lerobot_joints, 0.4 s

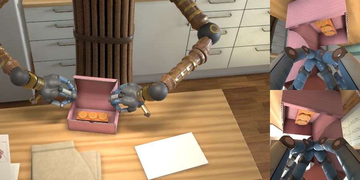R joints 55 64 -100 97 112 -67 -123, 579 -73 1016, -28 71 -64, -82 17 54, 5, tips 0 -14 176, 10 -1 175, -1 11 175, -11 -2 175. L joints 56 64 -98 92 113 -76 -132, 587 124 1015, -34 -69 -64, 84 9 -54, 3, tips 0 11 178, 14 1 178, 0 -12 176, -13 0 178. Torso joints 488. Base. Camera 1837 226 2365, -70 0 -71, -5 100 5
{"right_j1.pos": 55.0, "right_j2.pos": 64.0, "right_j3.pos": -100.4, "right_j4.pos": 97.4, "right_j5.pos": 111.5, "right_j6.pos": -66.9, "right_j7.pos": -122.9, "right_grip.pos": 3, "right_thumb_x.pos": 0.0, "right_thumb_y.pos": -14.1, "right_thumb_z.pos": 176.3, "right_index_x.pos": 9.6, "right_index_y.pos": -1.0, "right_index_z.pos": 175.4, "right_middle_x.pos": -1.1, "right_middle_y.pos": 10.9, "right_middle_z.pos": 175.4, "right_ring_x.pos": -10.8, "right_ring_y.pos": -1.9, "right_ring_z.pos": 175.4, "left_j1.pos": 55.9, "left_j2.pos": 63.7, "left_j3.pos": -97.8, "left_j4.pos": 91.9, "left_j5.pos": 113.5, "left_j6.pos": -75.9, "left_j7.pos": -132.0, "left_grip.pos": 2, "left_thumb_x.pos": 0.0, "left_thumb_y.pos": 11.3, "left_thumb_z.pos": 177.6, "left_index_x.pos": 13.6, "left_index_y.pos": 1.2, "left_index_z.pos": 177.8, "left_middle_x.pos": -0.2, "left_middle_y.pos": -11.5, "left_middle_z.pos": 176.3, "left_ring_x.pos": -13.3, "left_ring_y.pos": 0.4, "left_ring_z.pos": 178.0, "t1.pos": 488.0, "forward.pos": 0.0, "left.pos": 0.0, "turn_left.pos": 0.0}

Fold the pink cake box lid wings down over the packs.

{"right_j1.pos": 55.0, "right_j2.pos": 64.0, "right_j3.pos": -100.4, "right_j4.pos": 97.4, "right_j5.pos": 111.5, "right_j6.pos": -66.9, "right_j7.pos": -122.8, "right_grip.pos": 0, "right_thumb_x.pos": 0.0, "right_thumb_y.pos": -4.1, "right_thumb_z.pos": 170.4, "right_index_x.pos": -4.3, "right_index_y.pos": -1.6, "right_index_z.pos": 166.7, "right_middle_x.pos": -1.9, "right_middle_y.pos": -1.9, "right_middle_z.pos": 166.6, "right_ring_x.pos": 1.9, "right_ring_y.pos": -0.6, "right_ring_z.pos": 166.9, "left_j1.pos": 55.9, "left_j2.pos": 63.7, "left_j3.pos": -97.9, "left_j4.pos": 91.9, "left_j5.pos": 113.5, "left_j6.pos": -75.9, "left_j7.pos": -132.0, "left_grip.pos": 1, "left_thumb_x.pos": 0.0, "left_thumb_y.pos": 9.8, "left_thumb_z.pos": 176.9, "left_index_x.pos": 10.9, "left_index_y.pos": 1.9, "left_index_z.pos": 176.5, "left_middle_x.pos": -2.2, "left_middle_y.pos": -10.5, "left_middle_z.pos": 176.3, "left_ring_x.pos": -11.0, "left_ring_y.pos": 0.5, "left_ring_z.pos": 176.7, "t1.pos": 488.0, "forward.pos": 0.0, "left.pos": -0.1, "turn_left.pos": 0.0}
